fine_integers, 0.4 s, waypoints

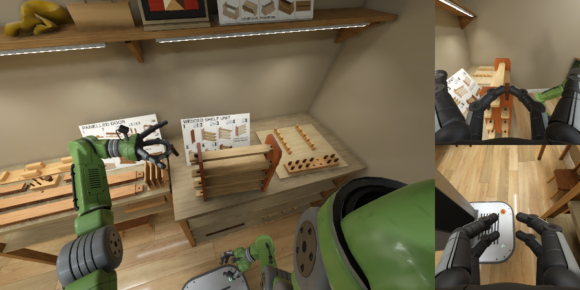R 183 -93 644, 0 70 -71, 100 0 0, 30, tips 18 -23 146, 18 23 146, -18 23 146, -18 -23 146. L 521 23 1239, -14 -99 -10, -99 14 0, 126, tips 18 102 130, 18 -101 130, -18 -10 146, -18 10 146. Base. Head -18 48. Camera 106 -19 1662, 64 -21 -74, -31 -95 0
18282,-9271,64391,-17613,-17647,-7224,2985,1836,-2318,14607,1842,2267,14636,-1842,2258,14597,-1842,-2303,14626,52050,2278,123875,11711,-13518,10640,12610,1840,10190,12982,1842,-10065,13009,-1842,-1019,14588,-1842,979,14573,0,0,0,-3147,8365

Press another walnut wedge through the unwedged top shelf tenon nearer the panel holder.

18296,-9468,64355,-17593,-17624,-7243,2958,1835,-2375,14597,1842,2241,14631,-1842,2230,14590,-1842,-2391,14602,52076,1887,123862,11726,-13537,10621,12610,1840,10211,12991,1842,-10099,12974,-1842,340,13995,-1842,-414,13943,-88,146,-4,-3147,8366
